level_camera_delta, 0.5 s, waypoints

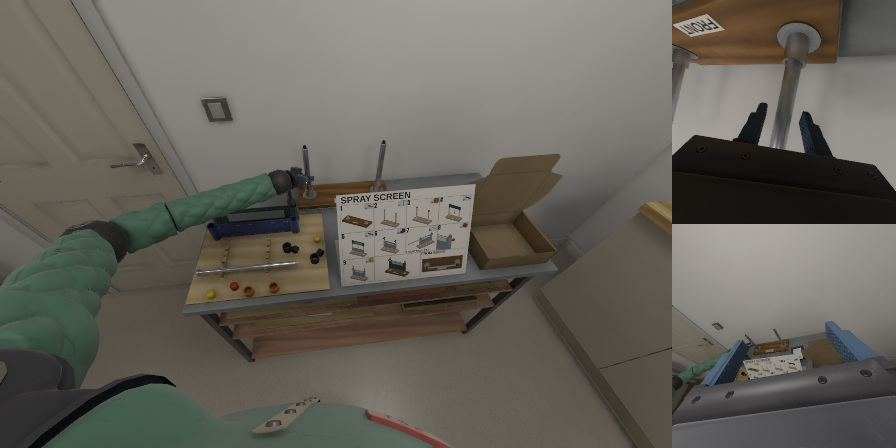R 595 -16 317, -29 31 91, 96 13 26, 110. L -129 658 851, 35 50 79, -91 0 40, 46. Base. Head 8 48. Camera 1600, 0 75 66, 100 0 0

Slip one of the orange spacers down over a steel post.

R500500500500500500500 L472475417497520531503 B500500500 E499500
